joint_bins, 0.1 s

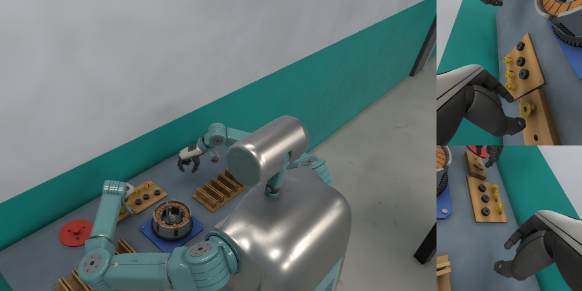R joints 63 40 -53 101 56 -69 7, 562 -166 94, 6 -7 -100, 76 65 0, 14, tips 15 26 125, 16 67 125, 6 43 74. L joints 68 35 -65 88 60 -55 -23, 609 133 63, 31 15 -94, -42 91 0, 20, tips 15 -22 124, 15 -71 126, 6 -44 74. Torso joints 279. Base. Camera -261 653 1142, 50 -61 -62, -72 -69 9

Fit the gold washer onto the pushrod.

128 128 128 128 128 128 128 38 128 128 128 128 128 128 128 128 128 125 127 127 126 126 131 128 52 128 128 128 128 128 128 128 128 128 128 128 128 128
